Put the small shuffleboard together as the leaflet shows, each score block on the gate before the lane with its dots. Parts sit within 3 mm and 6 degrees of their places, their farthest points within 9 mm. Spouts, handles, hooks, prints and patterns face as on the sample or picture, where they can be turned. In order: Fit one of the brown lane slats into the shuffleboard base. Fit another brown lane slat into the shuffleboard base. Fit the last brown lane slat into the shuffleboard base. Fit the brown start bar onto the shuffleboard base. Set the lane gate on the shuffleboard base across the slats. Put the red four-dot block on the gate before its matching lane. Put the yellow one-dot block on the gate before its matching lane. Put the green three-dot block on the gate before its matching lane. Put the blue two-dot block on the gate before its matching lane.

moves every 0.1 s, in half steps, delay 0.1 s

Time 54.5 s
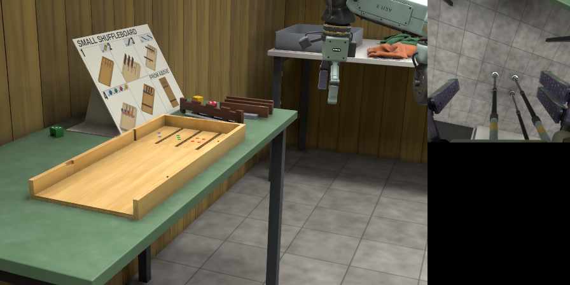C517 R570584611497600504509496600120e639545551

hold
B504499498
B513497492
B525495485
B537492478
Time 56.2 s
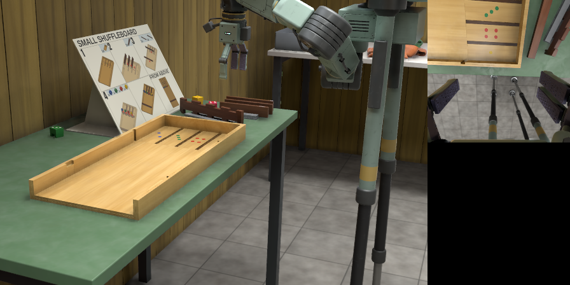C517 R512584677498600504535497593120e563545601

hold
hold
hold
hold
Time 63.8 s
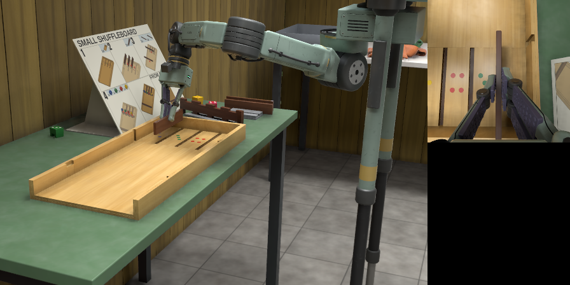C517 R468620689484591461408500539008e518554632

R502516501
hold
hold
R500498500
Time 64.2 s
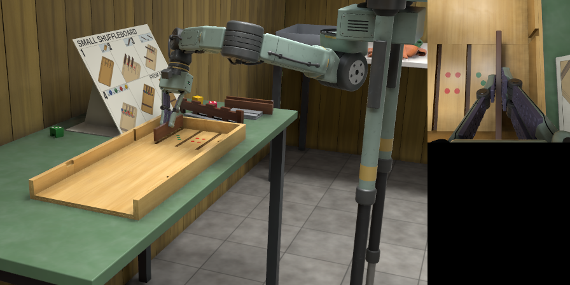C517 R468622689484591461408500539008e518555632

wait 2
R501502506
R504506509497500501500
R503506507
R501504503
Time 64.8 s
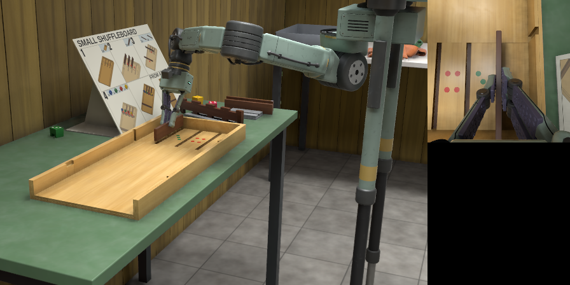C517 R468623690483590460408500539008e517555633

R500504500
R500506500
R500508500
R500510500
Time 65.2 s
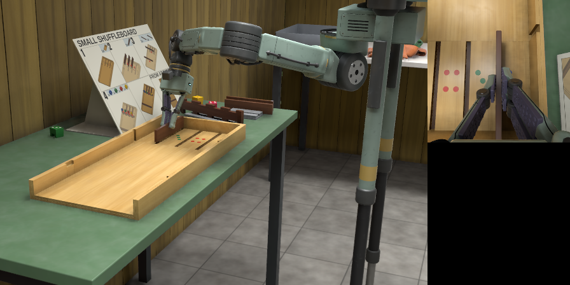C517 R468624690483590460408500539008e517556633

R500512500
R502514501
R500518500
R500518500
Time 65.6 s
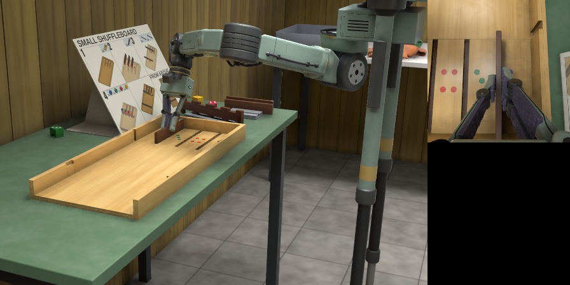C517 R468626690483590460408500539008e517557633

R500520500
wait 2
R500510500
R500504500500500500510
R500502500500500500509
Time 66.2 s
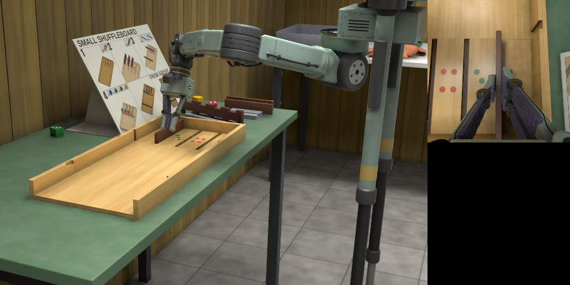C517 R468626690483590460408500539008e517557633

hold
hold
R500496500500500500508
R500486500
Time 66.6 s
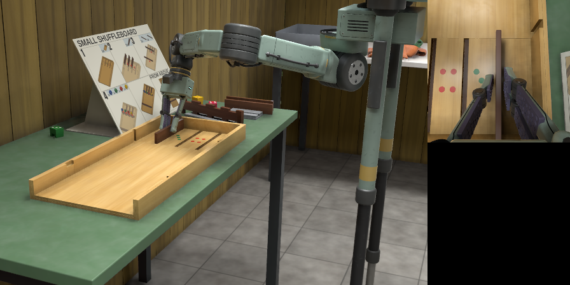C517 R468626690483590460408500539017e517557633

R502470501500502500500
R512454515500510500500e506486499
R526448533500518500500e503480507
R539458551500526500500
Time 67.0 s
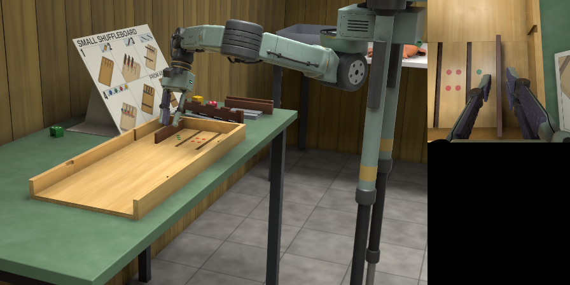C517 R470619692481590462410500544025e518553633

R546470562500534500507
R550480567501538498500
R550484567499538497500
R550486567500536500500
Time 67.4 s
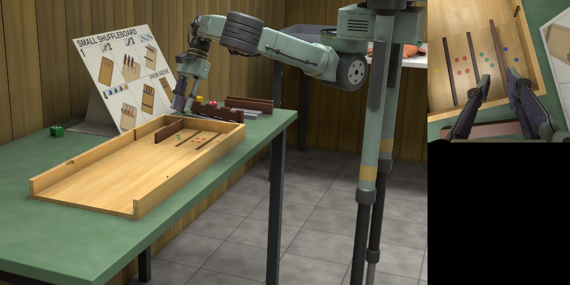C517 R480612705472590468424500565032e517549638

R550488567500536500500
R550488567501538498500
R548490566501538498500
R552490568500538500500
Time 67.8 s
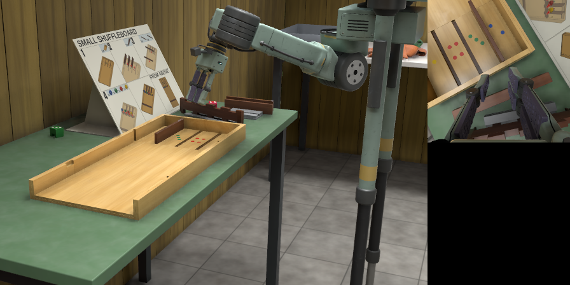C517 R491609719464590476445500583032e514547645

R552490568500536500500
R548492566501536498500
R550492567501536498500e483504546
R548492566501536498500
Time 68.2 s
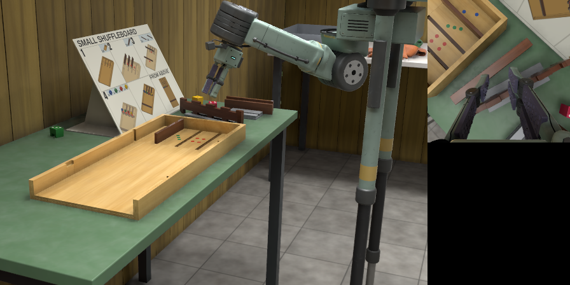C517 R503607734459590487470500595032e511546654

R550494567500538500500
R550494564500536500500
R553494566501538498500
R551496565501536498500
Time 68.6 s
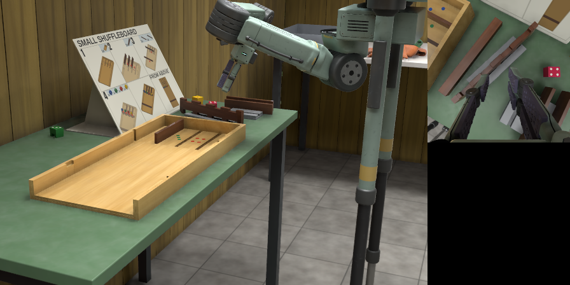C517 R513606746457590497494500600032e509545663

R550498567500536500500
R550500567500536500500
R550504564501536498500
R543512555501532498500
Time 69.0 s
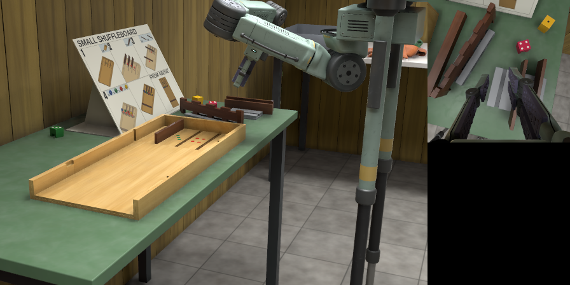C517 R524605761458590508521501598032e508545675

R533518545500526500500
R521522527500516500500
R508522510
R500514500503500499500
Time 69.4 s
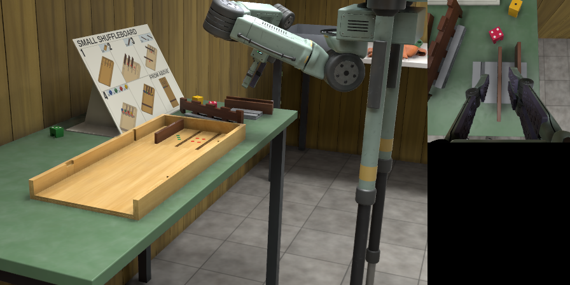C517 R532610770461591516540501592032e507547685

hold
R500500500
hold
R500502500
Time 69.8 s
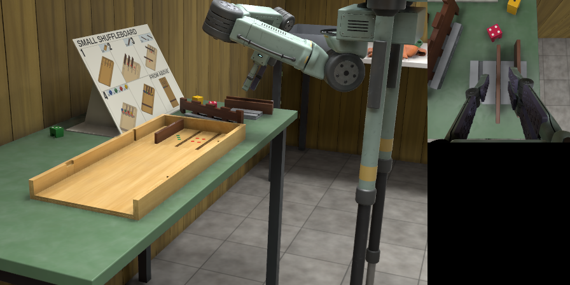C517 R532611770461591517539500592032e506548684

R500516500e495514504
R498534499
R498552499500502500500
R500558500
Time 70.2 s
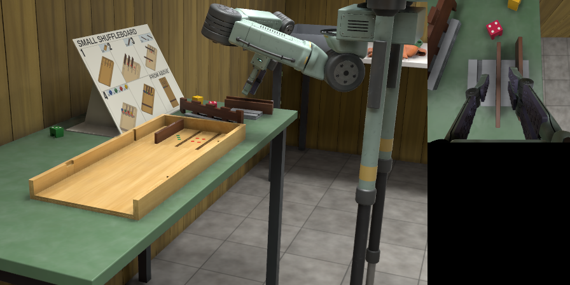C517 R531617770461591517540500592032e505551685

R503550499
R502530501500500500468
R500516500
hold
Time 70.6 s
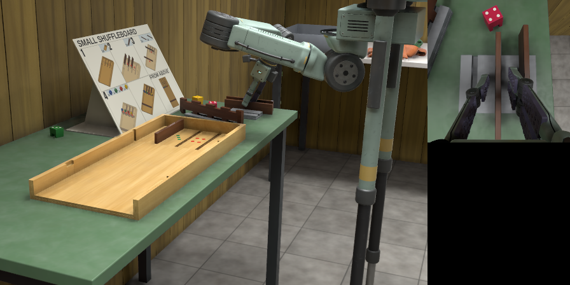C517 R532625770461591517540500592029e504554687

R500502500
hold
hold
R500486500
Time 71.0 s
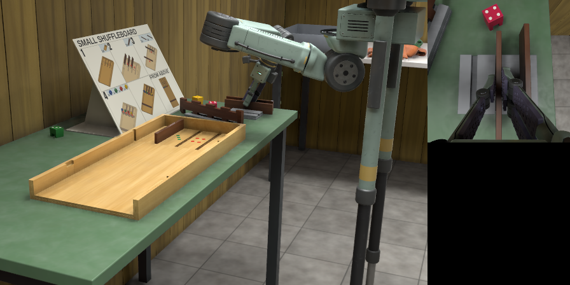C517 R532625770461591517540500592009e504555687

R499468497
R498440496500498500500
R495418490500494500500
R485410472500484500500
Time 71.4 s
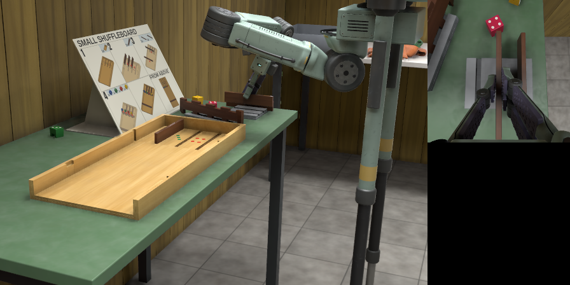C517 R531616770461591517539500592008e505552685

R471418451499474502500
R464440437498468499500
R461458431498464499500
R461472431499462502500
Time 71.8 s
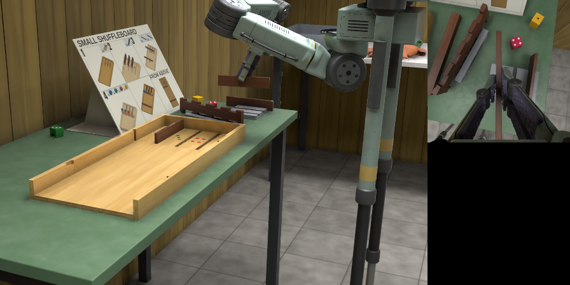C517 R525600759459591509520499598008e508544675

R460482428499462502500e512494444
R460490428500464500500
R460494428498464499500
R462496429497462501500
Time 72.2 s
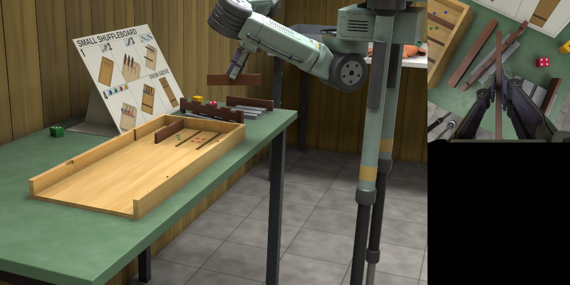C517 R515596741458591496490500599008e512542658

R462498429499462502500
R462498429500462500500
R460498428500462500500
R461500431500464500500
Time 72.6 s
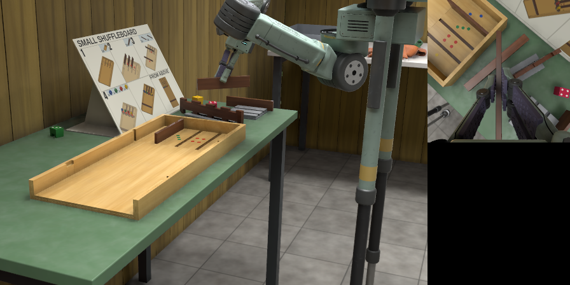C517 R507596726461591484462500592008e516541646

R462500429497464501500e520506453
R462500429497464501500
R460500428500462500500
R462500429500462500500
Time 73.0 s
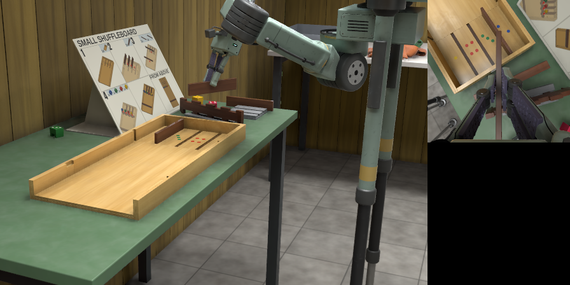C517 R498596710467591474438500578008e521543636

R464500430499464502500
R464500430499464502500
R464502430500464500500
R462514429500464500500e516514470
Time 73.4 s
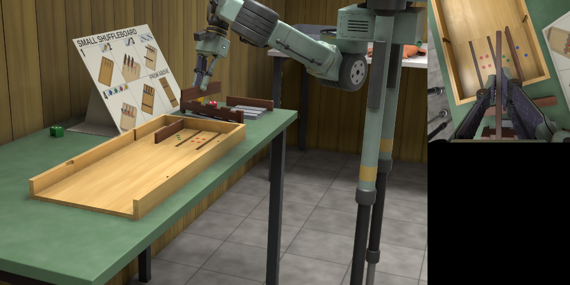C517 R490596695476591466419500558008e526543628

R465532435499466502500
R473562450497474501500
R482586468499484502500
R491590485500492500500
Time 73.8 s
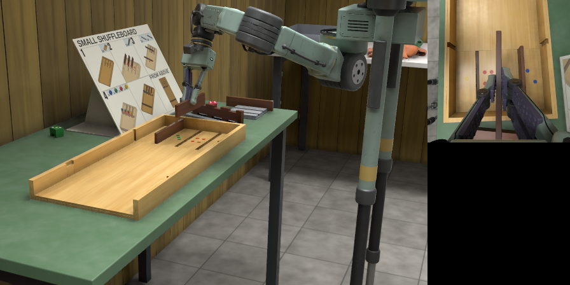C517 R483609684483591461409500541008e527549624

R498574496500496500500
R502552501
R502532501
R500514500
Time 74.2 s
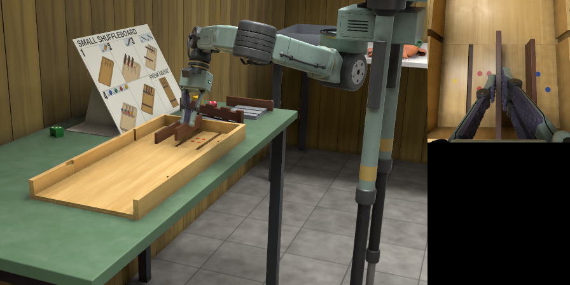C517 R483621683484590460408500539008e525554624

hold
hold
hold
R501502503502502501500
R501506506
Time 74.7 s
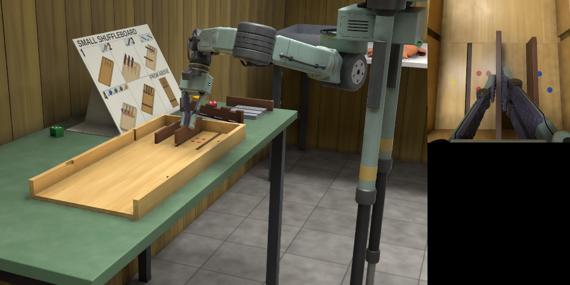C517 R483622683483591461408500539008e525555623

R502508504
R502508501
R500508500
R500510500
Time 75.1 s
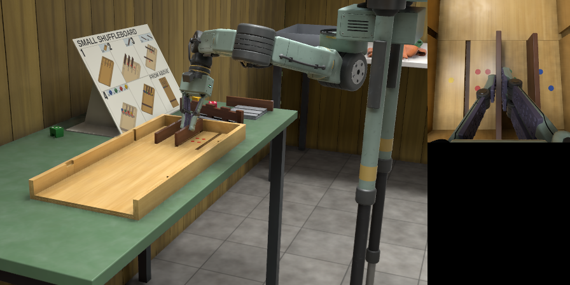C517 R483623684483591462408500540008e524555623

R500512500
R500514500
R500516500
R500518500
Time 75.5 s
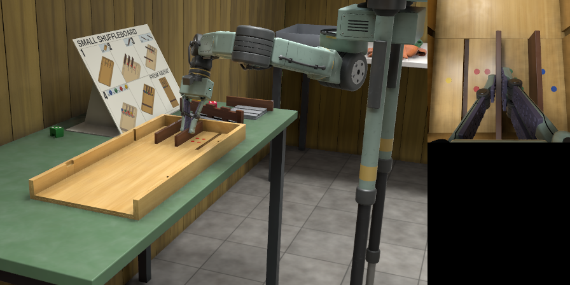C517 R483625684483591461408499540008e524556623

hold
R500520500
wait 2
R500510500
R500504500501500498510
R500502500501500498509
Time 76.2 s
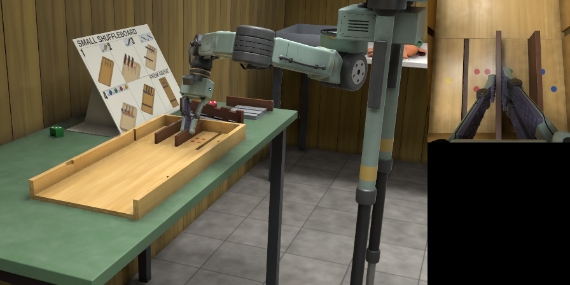C517 R483625684483591461408499540008e524556623

hold
hold
R500496500500500500508
R500484500e502496501
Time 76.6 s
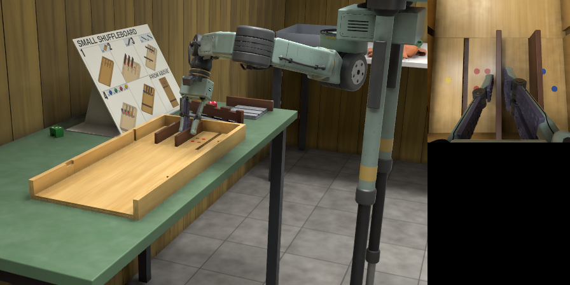C517 R483625684483591462408500540017e524556623

R501470503500502500500e503494499
R509456520500510500500
R519448541500518500500
R530456561500528500500
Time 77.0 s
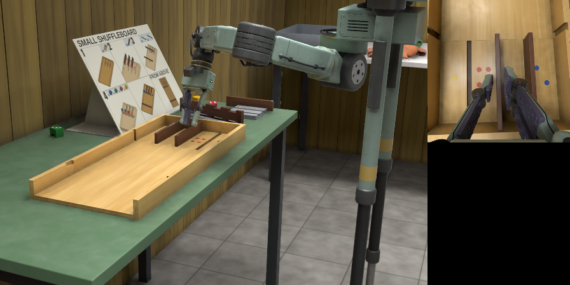C517 R485618687481591463410499544021e525555624

R536472574500534500508
R539482581498538499500
R540484584500538500500
R539486581500536500500
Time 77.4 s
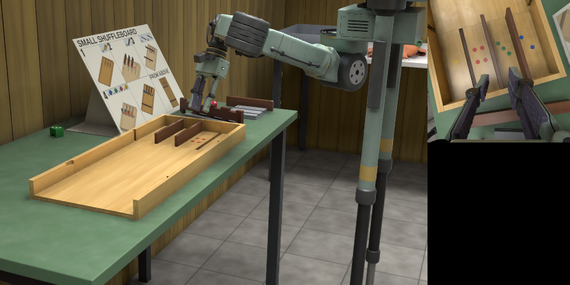C517 R494611705471591469427499568032e519549634

R541488582501536498500
R540490579501536498500
R539490581501538498500e472500556
R539490581501536498500e473502558
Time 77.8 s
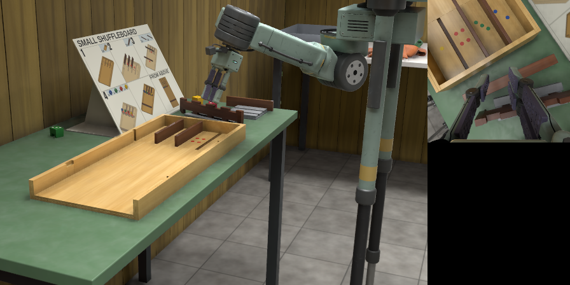C517 R502609720465591477445500584032e515547643

R539492581501536498500
R539492581500538500500
R539490581500538500500
R538492578501536498500
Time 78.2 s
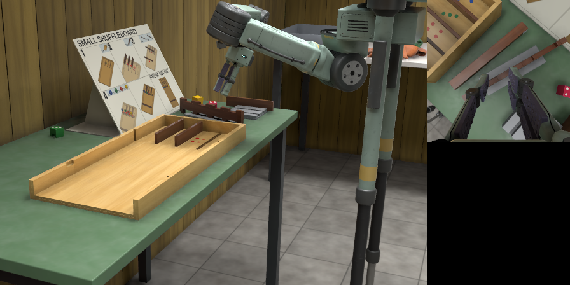C517 R511607740460591489474500596032e509546661

R539494581501536498500
R539494581503536499500
R541494582502538501500
R541496582500538500500e492508568
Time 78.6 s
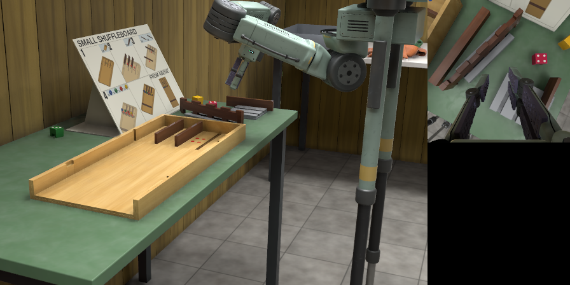C517 R519606755459591499497500600032e508546672

R541498582501538498500
R541500582501536498500
R539504577500536500500
R534512566500532500500
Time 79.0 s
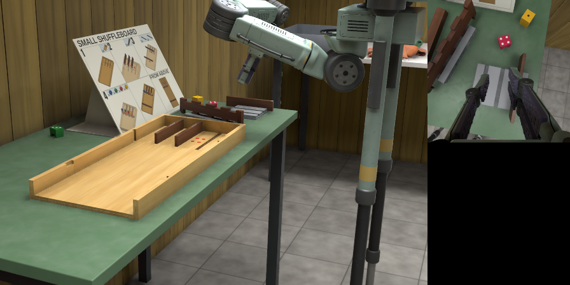C517 R528605773460591510525500597032e507547687

R527518555503526499500
R516522531503514499500
R505522510
R501514503
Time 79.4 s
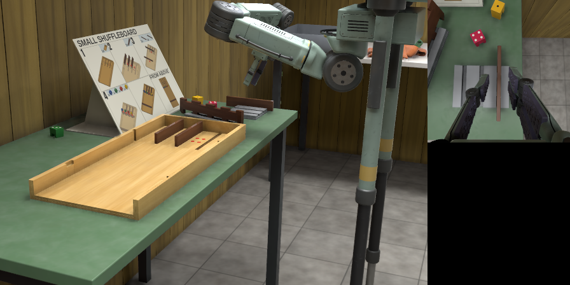C517 R533610782462591516539500592032e507550697

hold
hold
hold
R501516498500502500500
R501536498
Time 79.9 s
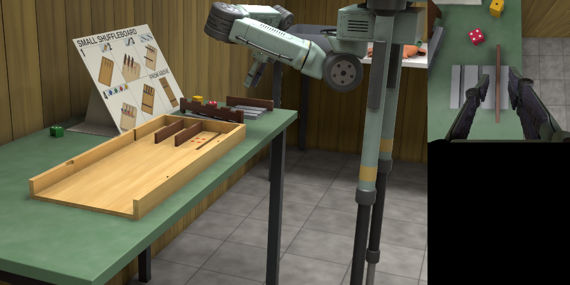C517 R533611782462591516539500592032e507551697

R499552497
R501560498
R500550500498502499500
R500534500500502500468
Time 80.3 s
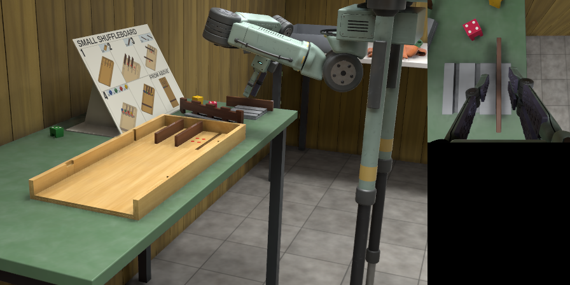C517 R533622782463591516540500592032e506556698

R500516500500500500500
R501508498
hold
hold
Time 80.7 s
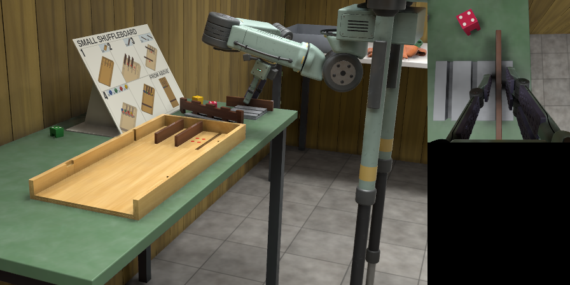C517 R533625782463591516541500591020e505557698

hold
hold
hold
hold
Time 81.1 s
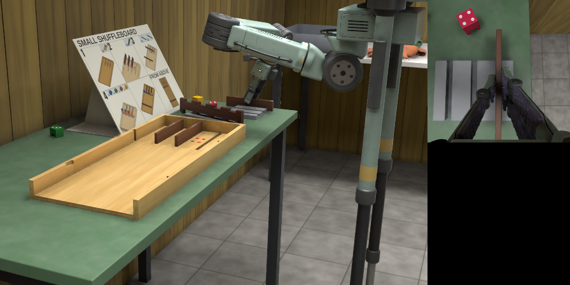C517 R533626782463591516541500591008e505557698

R500486500
R500468500
R498440496500498500500
R496416488500494500500
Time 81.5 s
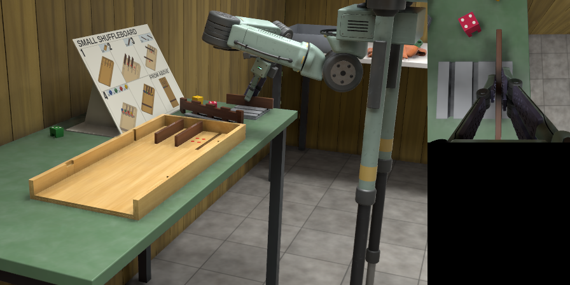C517 R533622782463591516541500591008e506555698

R489412465500484500500
R481422443500476500500e506466449
R474440425500468500500e503474438
R472458416500464500500
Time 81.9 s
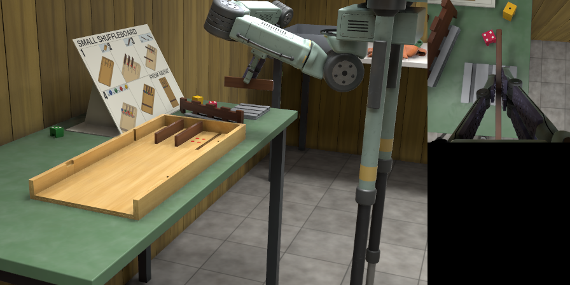C517 R531605775461591513531500595008e507547690

R470472413498462499500
R470482413497460501500
R472488414497460501500
R472492414498462499500
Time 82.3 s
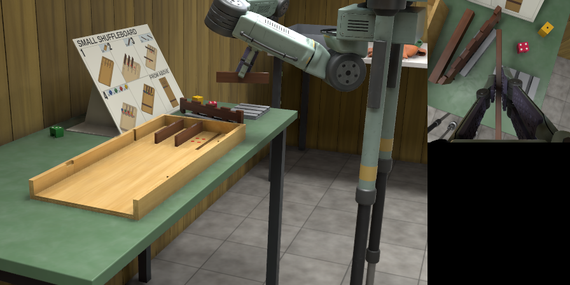C517 R524597757460591502504499600008e509543675

R471496411500462500500e513502426
R471500411500462500500e515506427
R472500414498462499500e519504429
R472500414498462499500e523502429
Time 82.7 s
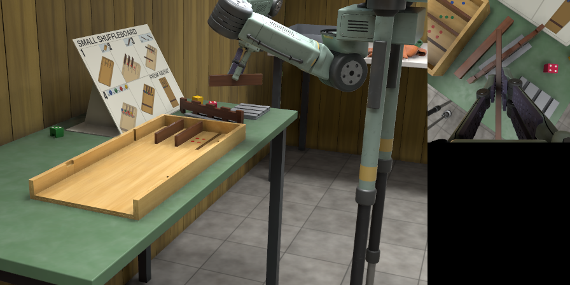C517 R518596738461592491476499597008e511542659

R472500414497462501500e526502429
R472500414499462502500e530504429
R473500415500462500500e534506431
R473500415498462499500e534508434
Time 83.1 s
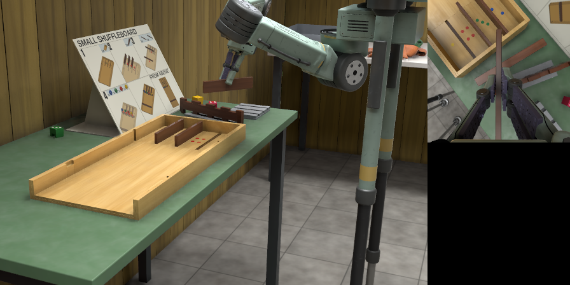C517 R512596719465592480450499586008e517543642

R473500415498462499500
R472500416500464500500
R473500415499464502500e561474444
R473502415499462502500e562470449
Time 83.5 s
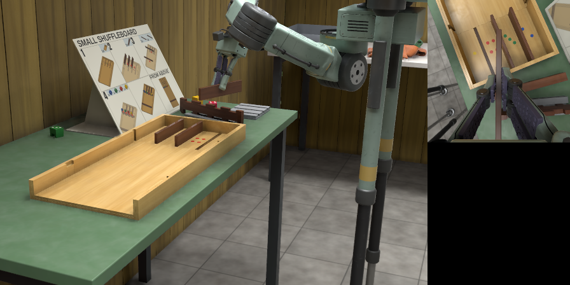C517 R505596699473592471425500567008e529543625

R473514415499462502500
R473532422500466500500
R479562440498474499500
R488586462500484500500
